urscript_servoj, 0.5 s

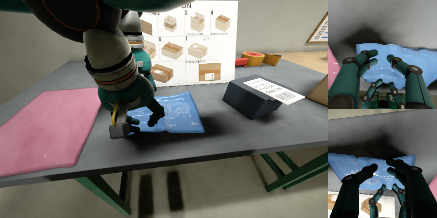R joints 92 23 -91 103 66 -83 14, 392 17 21, 24 -12 -96, 3 99 -12, 19, tips 0 -19 145, 12 16 146, -12 18 147. L joints 81 25 -70 69 79 -89 149, 495 32 19, -11 3 -99, 0 -100 -3, 19, tips 0 18 146, 12 -18 147, -12 -18 147. Torso joints 474. Base. Head -7 40. Camera 191 -11 235, 76 -9 -65, -12 -99 0
servoj([1.6080, 0.4053, -1.5950, 1.7902, 1.1577, -1.4424, 0.2394]) # right
rq_move(216) # right
set_thumb([0.000, -0.019, 0.145]) # right
set_index([0.012, 0.016, 0.146]) # right
set_middle([-0.012, 0.018, 0.147]) # right
servoj([1.4128, 0.4313, -1.2169, 1.1961, 1.3783, -1.5477, 2.6005]) # left
rq_move(216) # left
set_thumb([0.000, 0.018, 0.146]) # left
set_index([0.012, -0.018, 0.147]) # left
set_middle([-0.012, -0.018, 0.147]) # left
set_torso([0.474])
set_base([0.000, 0.000, 0.0000])
set_head([-0.1236, 0.7048])

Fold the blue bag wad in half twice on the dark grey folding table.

servoj([1.6079, 0.4073, -1.5913, 1.7761, 1.1652, -1.4363, 0.2219]) # right
rq_move(209) # right
set_index([0.012, 0.024, 0.148]) # right
servoj([1.4110, 0.4295, -1.2203, 1.1893, 1.3764, -1.5465, 2.5980]) # left
rq_move(214) # left
set_thumb([0.000, 0.020, 0.145]) # left
set_head([-0.1217, 0.7032])
